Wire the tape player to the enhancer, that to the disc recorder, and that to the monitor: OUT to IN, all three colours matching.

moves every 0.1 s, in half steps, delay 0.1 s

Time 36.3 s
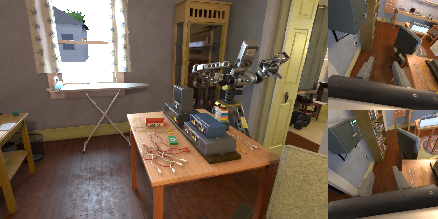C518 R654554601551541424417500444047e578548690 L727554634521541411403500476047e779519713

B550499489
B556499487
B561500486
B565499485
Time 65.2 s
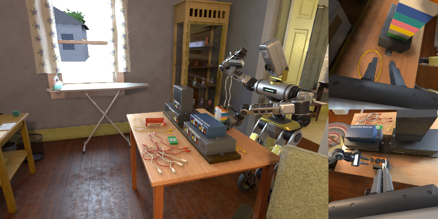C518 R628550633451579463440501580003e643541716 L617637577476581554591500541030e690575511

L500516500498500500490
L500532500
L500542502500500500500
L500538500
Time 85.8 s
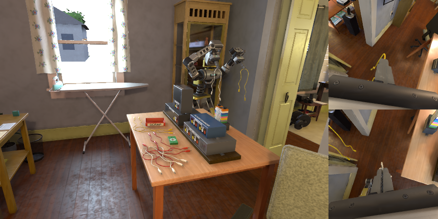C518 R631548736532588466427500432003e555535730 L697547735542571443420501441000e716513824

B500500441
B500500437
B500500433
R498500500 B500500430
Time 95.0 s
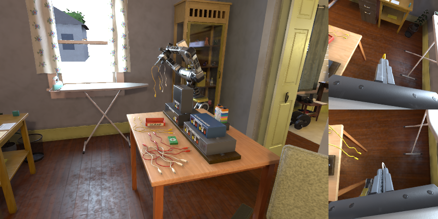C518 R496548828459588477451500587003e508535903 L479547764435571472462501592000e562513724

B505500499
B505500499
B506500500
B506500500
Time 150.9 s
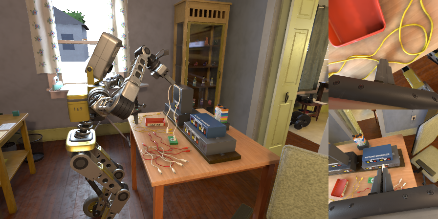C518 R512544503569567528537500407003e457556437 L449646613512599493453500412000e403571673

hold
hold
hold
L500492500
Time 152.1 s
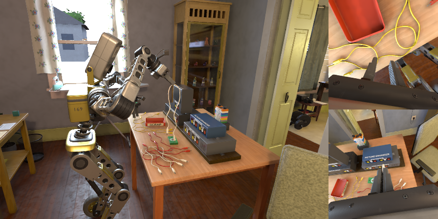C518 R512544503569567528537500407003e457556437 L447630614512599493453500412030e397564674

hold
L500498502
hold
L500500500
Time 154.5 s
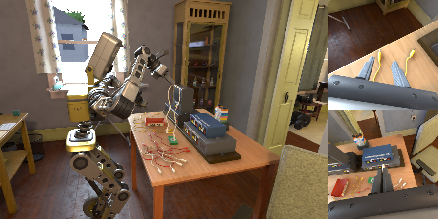C518 R512544503569567528537500407003e457556437 L459636676525575562593500462044e386573677

L502502522506482499500
hold
hold
L498500498500500500500
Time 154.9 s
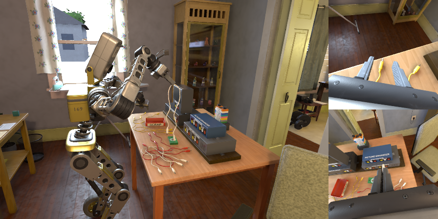C518 R512544503569567528537500407003e457556437 L459637682516571569597500477047e391574676

hold
L500500500
hold
hold
L500502500500502500479
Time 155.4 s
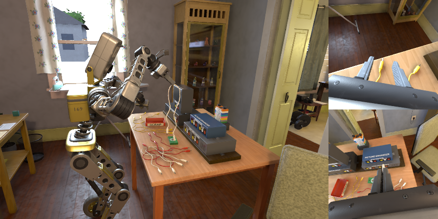C518 R512544503569567528537500407003e457556437 L459637682516571569597500478047e391574676

L500514502498506500500e498498502
L500528504498508500500e496500500
L503536506498510500500
L502538504498508500500
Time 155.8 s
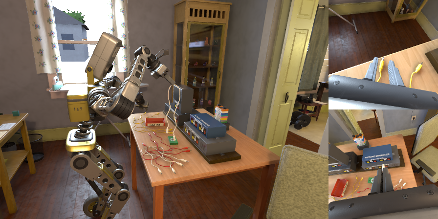C518 R512544503569567528537500407003e457556437 L459641682519571567596500473026e390574676

L500532502
L500524500500502500500
L500512500
L500504500
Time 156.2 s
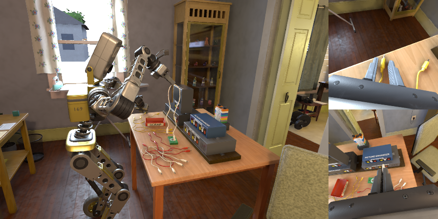C518 R512544503569567528537500407003e457556437 L460647683520572567596500470026e391576676

hold
L500500500500500500474
hold
hold
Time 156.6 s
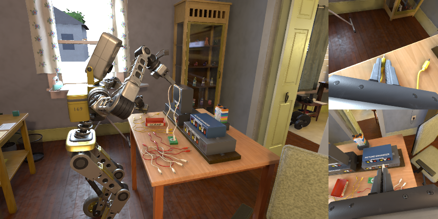C518 R512544503569567528537500407003e457556437 L460647683521572567595500470010e391576676

hold
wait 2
L500482500500500500506
L500460498
L501436494500502500500
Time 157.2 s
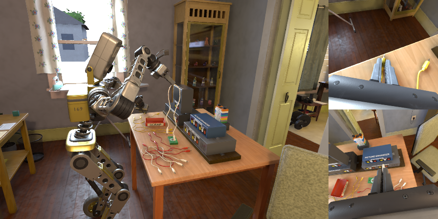C518 R512544503569567528537500407003e457556437 L460646683521572567595500470009e390576676

L503420486500506500500
L504406478500508500500
L505402467500512500500e486470499
L513408452500518500500
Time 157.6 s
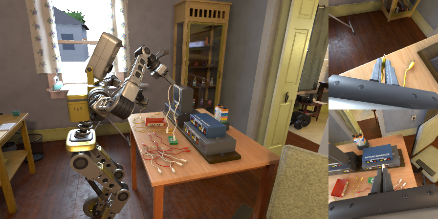C518 R512544503569567528537500407003e457556437 L460630680523572566594500467010e386572677

L522418442500524500500
L539438426502530500500
L552458414502534500500
L559480408500538500500e561474486
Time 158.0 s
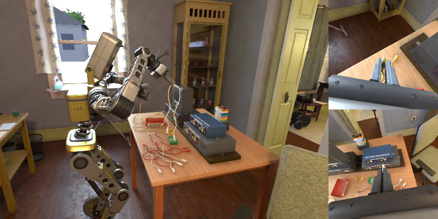C518 R512544503569567528537500407003e457556437 L465612667534572561587500451010e388566676

L561492406500540500500
L563498405500540498500
L563502405500540498500
L563506405500540498500
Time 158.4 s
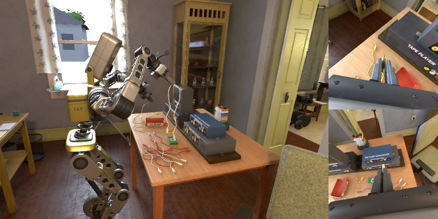C518 R512544503569567528537500407003e457556437 L478609647550571549570500429010e402562673

L563510405500538498500e565496471
L562526411500536498500e563502470
L561544422500534500500e557512470
L554566438500528500500e552530473
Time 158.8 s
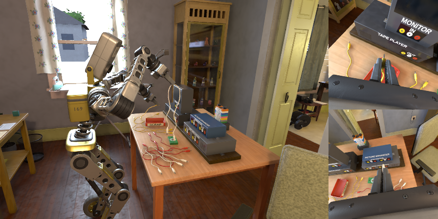C518 R512544503569567528537500407003e457555437 L491612628562570534548500412010e416562667

L550580455500522498500e544542476
L547586469500516498500e538544478
L548580481500512500500
L552556497
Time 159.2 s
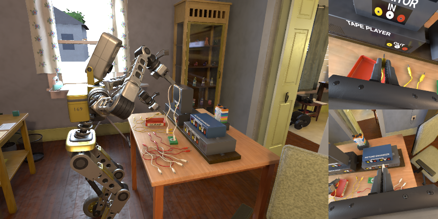C518 R512544503569567528537500407003e457556437 L503628617567570523532500405010e426569661

L551532511500502500500
L544512516
L531504511
L517500506
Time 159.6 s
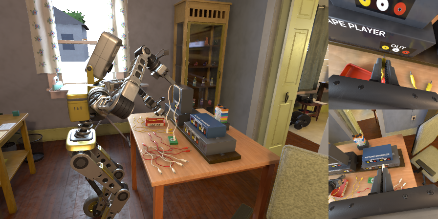C518 R512544503569567528537500407003e457555437 L513636617568570521529501404010e431574657

hold
hold
hold
L500500500500500498490
L504500502498502498500
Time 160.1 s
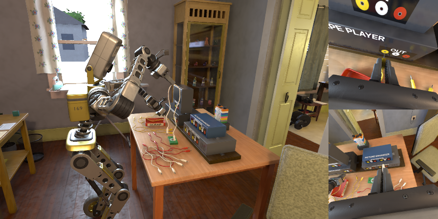C518 R512544503569567528537500407003e457555437 L515636618568570521529500404010e431574657

L508500503498504500500
L510500503
L510498503
L510500503
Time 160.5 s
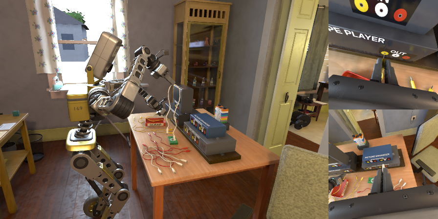C518 R512544503569567528537500407003e457555437 L517636619569570519527499404008e431574657

L510500503
L513498505
L513498505e506494495
L515496505e506492495
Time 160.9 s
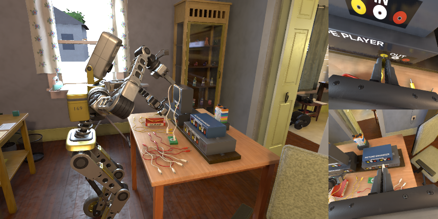C518 R512544503569567528537500407003e457555437 L519636619568571519527499404009e432574656

L515496505
L517498506
L517498506
L519498508
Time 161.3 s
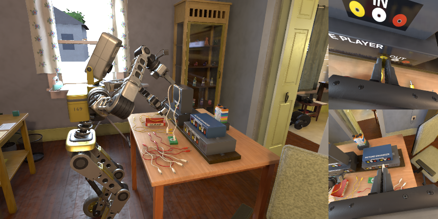C518 R512544503569567528537500407003e457556437 L520636619567572519527499404009e433574655

R504502500 L517498506
L511498505
L504498504
L500498502
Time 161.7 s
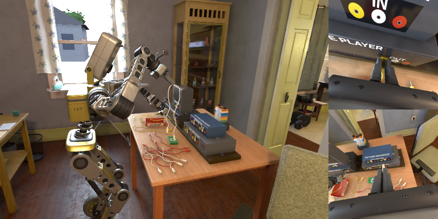C518 R512544503569567528537500407003e457556437 L520636620567571519527499404009e433574655

L498498500
hold
L498498500
hold
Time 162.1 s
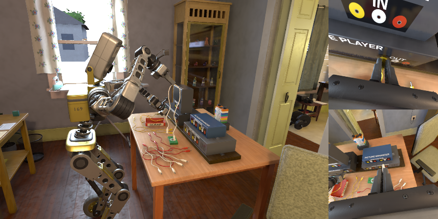C518 R512544503569567528537500407003e457556437 L520636620568571519527499404010e433574656

hold
hold
L498498500500500500510
hold
hold
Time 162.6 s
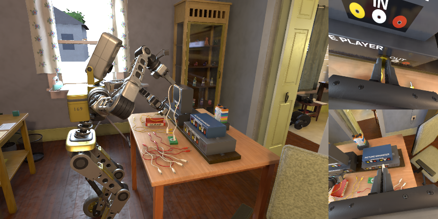C518 R512544503569567528537500407003e457556437 L520636620569570519527499404020e432574656

hold
hold
hold
L487488495
L475476490500502500504
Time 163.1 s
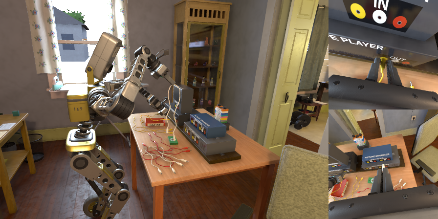C518 R512544503569567528537500407003e457556437 L520636620568570519527499404020e432573656

L465464473500506500500
L463464453500510500513
L476478424500518500500e515480484
Re496496498 L490496400500526500508
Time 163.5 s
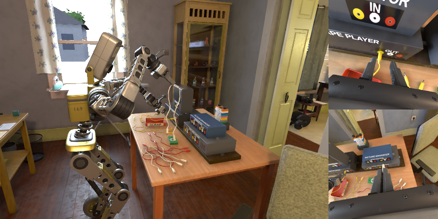C518 R512544503569567528537500407003e457556437 L514629614569570516523499403035e430571658

L499510390500532500500
L501518389500532500503
L500528400500528502500
L499532410500526500500
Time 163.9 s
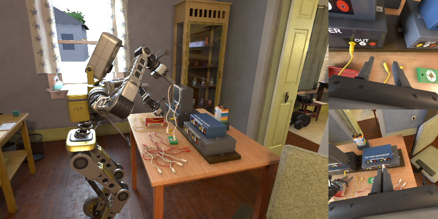C518 R512544503569567527537500407003e457555437 L513631589571570500500500400046e440572648

L499530434500520500500
L500524456500514500500e516512476
L500512480
hold
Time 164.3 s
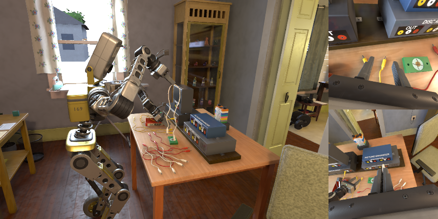C518 R512544503569567528537500407003e457555437 L513637576570571491487500401046e443575643

L498500500
hold
L502502500500500500474
L508512499500506498500
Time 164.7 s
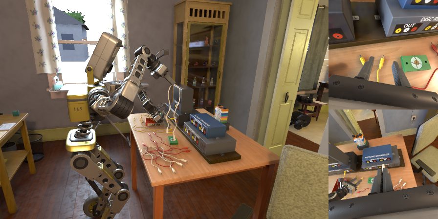C518 R512544503569567528537500407003e457555437 L512637576570570491487500401046e443575643

L512526499500510496500
L514536499500510496500
L512538499500510496500
L508532497
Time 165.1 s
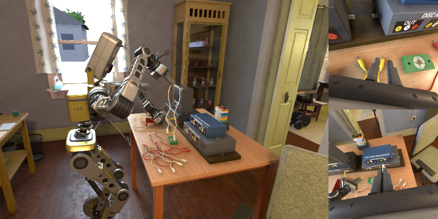C518 R512544503569567528537500407003e457555437 L515642576571569487482500402020e443579643

L502524500
L500512500
L500504500
hold
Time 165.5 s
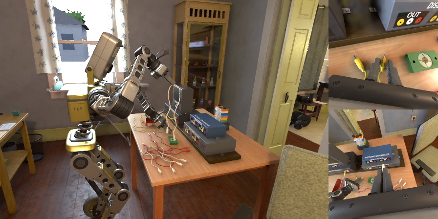C518 R512544503569567528537500407003e457555437 L515647576571568485479500402020e443583642

L500500500500500500480
hold
hold
hold
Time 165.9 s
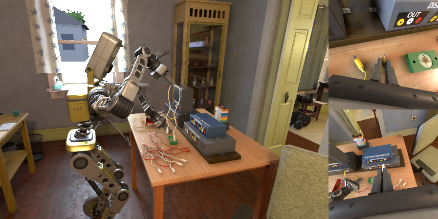C518 R512544503569567528537500407003e457555437 L516647576572568485479500402008e443583642

hold
hold
hold
hold
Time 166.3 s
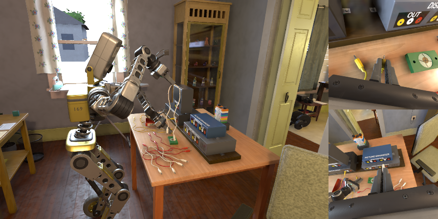C518 R512544503569567528537500407003e457555437 L516647576572568485479500402010e443583642

L500482498500500500497e500482504
L498462496500498498500e504470500
L497440486500490496500
L497430472499478494506
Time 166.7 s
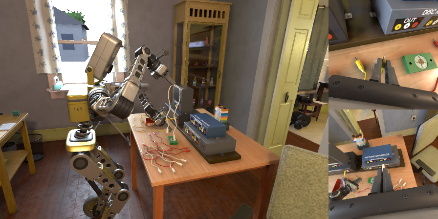C518 R512544503569567528537500407003e457555437 L515642575572567486480500402010e443580642

L508446455499462492500
L520474442499448488500e548512395
L534498442500444484500
L545508451502448484500
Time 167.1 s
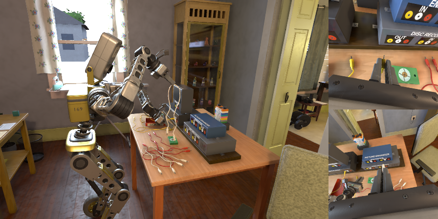C518 R512544503569567527537500407003e457555437 L519633564578561512515500401010e452580622

L550512477503466490500
L550512501
L544510514
L531506511
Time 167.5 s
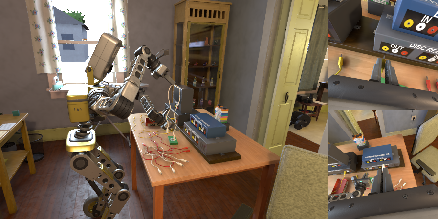C518 R512544503569567528537500407003e457555437 L529635562578557525530500405010e454584610

L519502504
hold
L500500500
hold
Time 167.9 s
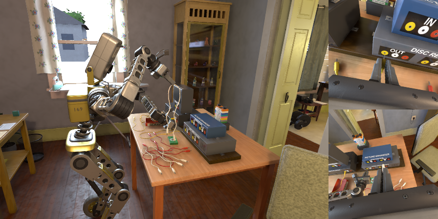C518 R512544503569567528537500407003e457555437 L532635562578557525530500405010e454584609

L500500502498500502490
L502500500497500508500
L502500500495502515500
L502500500494502519500
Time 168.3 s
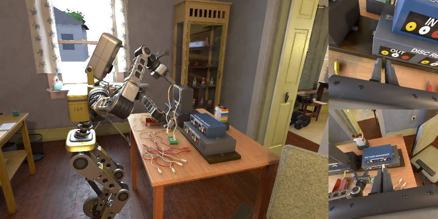C518 R512544503569567528537500407003e457555437 L532635562576561523530500404010e454584610

L504500504494500519500
hold
L500500498498502504500
hold
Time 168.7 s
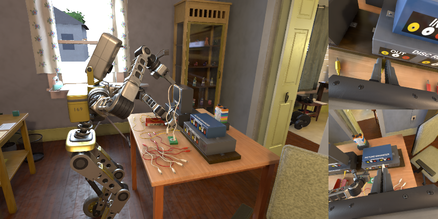C518 R512544503569567528537500407003e457555437 L532635563570569521529500404010e454583610

L500500500500500500500
L500502502
L504502502
L508502503500498502500
L510500503
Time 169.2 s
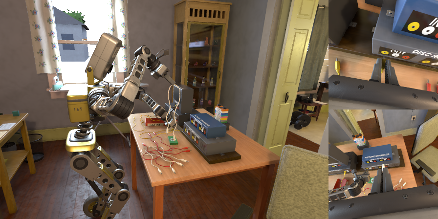C518 R512544503569567528537500407003e457555437 L533636563569569521529500404010e454583609

L510500503
L510500503
L510500503
L513500505
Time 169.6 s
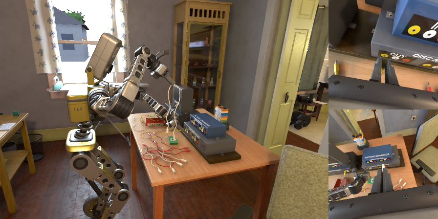C518 R512544503569567528537500407003e457555437 L535636563569570521529500404010e454583608

L513500505
L515500507
L515500507
L517500508
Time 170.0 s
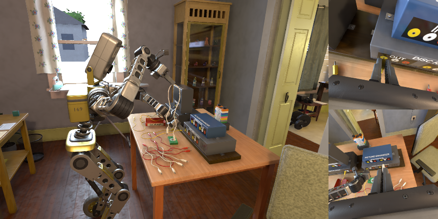C518 R512544503569567528537500407003e457555437 L536636564568570521529500404010e454583607

L521500508
hold
L515500507
L511500505
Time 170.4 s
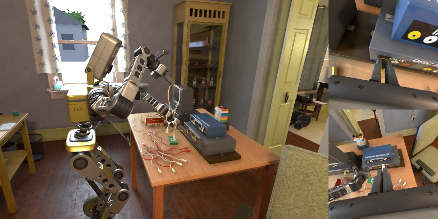C518 R512544503569567528537500407003e457555437 L537636564568571521530500404010e454584607

L507500505
L502500504
L498500502
hold
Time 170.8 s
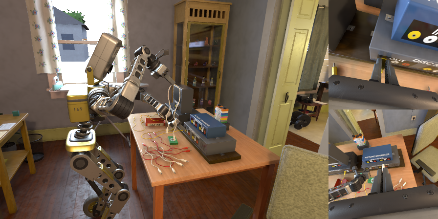C518 R512544503569567528537500407003e457555437 L537636564568570521529500404010e454584607

hold
hold
L498500502502500500510
hold
hold
